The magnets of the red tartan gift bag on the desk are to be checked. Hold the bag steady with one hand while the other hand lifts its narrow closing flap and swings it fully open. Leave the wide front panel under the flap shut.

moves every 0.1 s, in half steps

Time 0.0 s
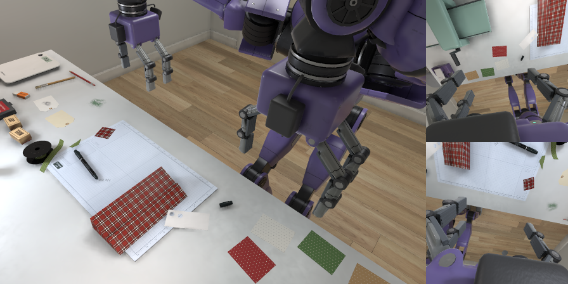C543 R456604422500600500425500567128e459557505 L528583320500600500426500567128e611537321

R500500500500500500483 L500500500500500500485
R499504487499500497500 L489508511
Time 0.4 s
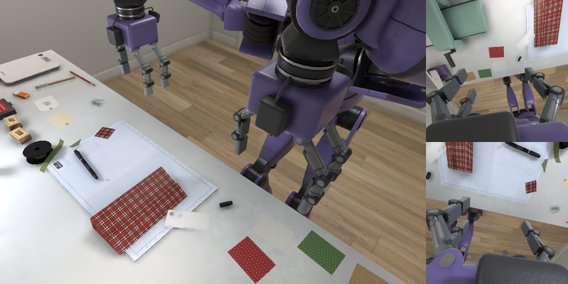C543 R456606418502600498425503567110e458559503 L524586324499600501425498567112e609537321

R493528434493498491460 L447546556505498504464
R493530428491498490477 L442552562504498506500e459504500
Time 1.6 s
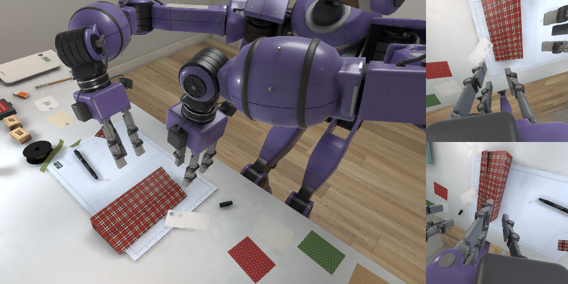C543 R451629372526594479428534561027e447581470 L489626362486598512425482564039e576549323

R494554446489498489500 L462584539505498509500e459540505
R496550457490500492500 L473580528505498509500
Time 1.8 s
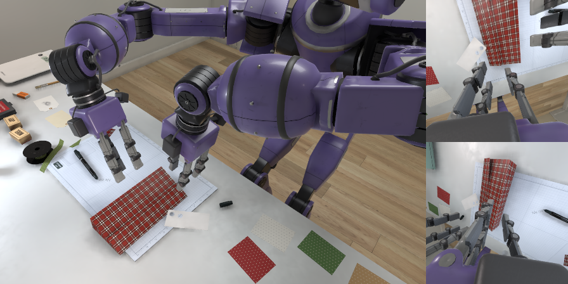C543 R451635367530592476429539559027e447584465 L485635366484598514425479563039e571553323

R497546475493500495500 L487568516
R498530488495500496500 L493542506503500503500
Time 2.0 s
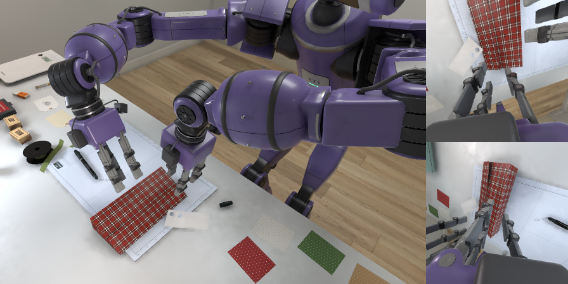C543 R450639364532591474430541558027e447588463 L484642368483597515425477562039e569558323

R499516497 L497520501
hold
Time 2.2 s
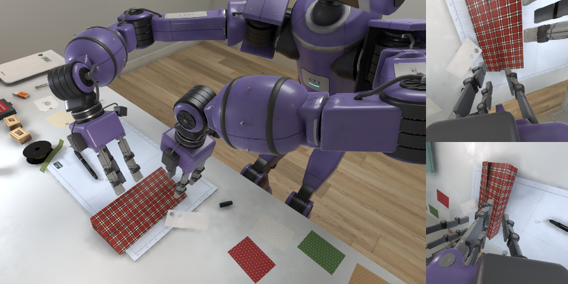C543 R450641364533591474430542558027e447589463 L484643368482597516425476562039e568559323

L501502498
hold
hold
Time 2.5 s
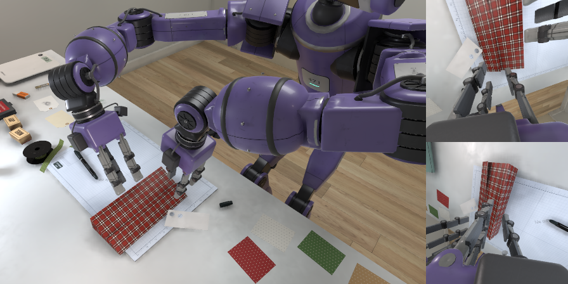C543 R450641364533591473430542558027e447589463 L484643367482597516425476562039e568559323

R501502498 L500502500
R505514498 L498510504499500502500
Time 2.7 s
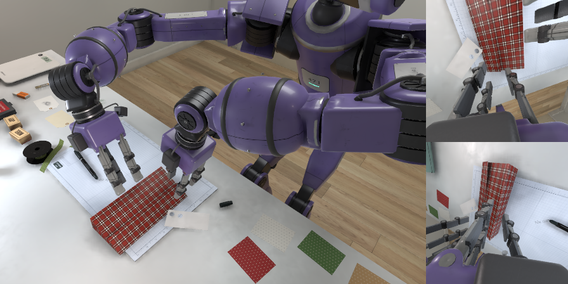C543 R450641364533591473430542558027e447589463 L484644368481597515425476562039e568560323

R512528496498502499500 L500520506
R513532495 L500524506
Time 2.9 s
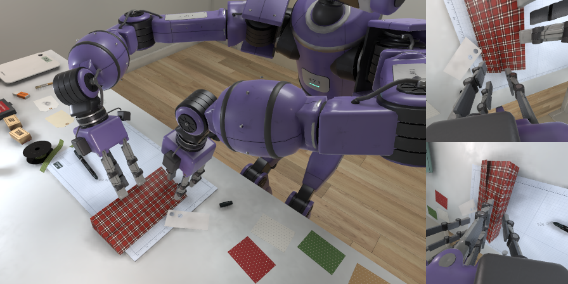C543 R452645364533590473431543558027e447590464 L484646368481597515425476562039e568561323

R511530494 L498522506
R509524493 L498518504
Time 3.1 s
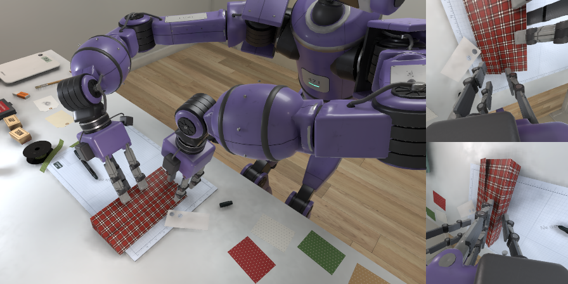C543 R453648363533590472431543558028e447592463 L484648369481597515426476562039e567562323

R506518496 L500512500
R503512497
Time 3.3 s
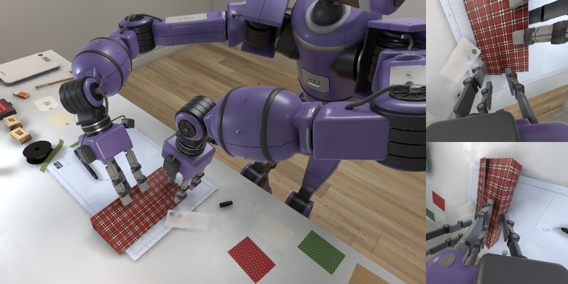C543 R454648362533590472431543558028e447593463 L484649369481597515425476562039e567563323

R503514499 L498502499
L498502499
